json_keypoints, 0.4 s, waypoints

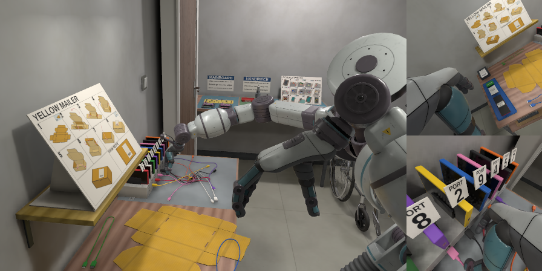R 880 -556 27, 16 38 -91, 29 -90 -32, 41, tips 21 15 148, 22 99 149, 8 54 93. L 457 449 479, 0 0 -100, -100 0 0, 119, tips 21 14 152, 30 -130 154, 6 -130 154. Base. Camera 566 998 825, 7 -94 -35, -100 -8 2
{"right": {"points": [860.7, -601.5, 136.6, 871.0, -528.7, 36.8, 888.9, -584.1, 17.2], "thumb": [21.1, 14.9, 147.9], "index": [21.6, 99.5, 148.9], "middle": [8.0, 53.9, 92.8]}, "left": {"points": [457.1, 449.3, 598.9, 387.6, 449.1, 478.8, 526.6, 449.7, 478.9], "thumb": [21.4, 13.5, 151.9], "index": [29.9, -129.6, 153.6], "middle": [5.8, -130.1, 154.5]}, "base": [0.0, 0.0, 0.000]}

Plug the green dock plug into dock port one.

{"right": {"points": [854.2, -603.8, 135.8, 863.7, -529.5, 36.9, 882.1, -586.4, 16.2], "thumb": [21.1, 14.6, 147.8], "index": [21.7, 103.6, 150.3], "middle": [8.0, 53.9, 92.9]}, "left": {"points": [457.7, 448.8, 598.9, 388.2, 448.6, 478.9, 527.2, 449.3, 478.9]}}
